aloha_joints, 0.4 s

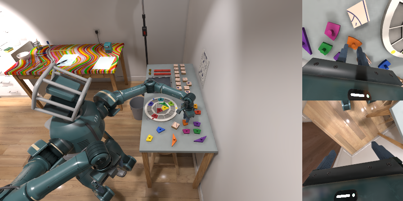R joints 134 33 -103 97 -52 98 -117, 398 -124 282, 0 0 -100, 0 100 0, 110. L joints 86 66 -83 70 -93 93 -127, 495 503 50, 0 0 -100, -76 65 0, 28. Torso joints 278. Base. Camera 697 -232 967, -40 59 -70, 85 53 -4
[1.498, 1.149, -1.443, 1.218, -1.618, 1.618, -2.214, 0.25, 2.341, 0.568, -1.797, 1.693, -0.911, 1.702, -2.047, 1.00, 0.278, 0.000, 0.000, 0.000]

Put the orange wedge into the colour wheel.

[1.457, 1.161, -1.449, 1.232, -1.617, 1.572, -2.213, 0.20, 2.341, 0.568, -1.797, 1.693, -0.911, 1.702, -2.047, 1.00, 0.278, 0.000, 0.000, 0.000]
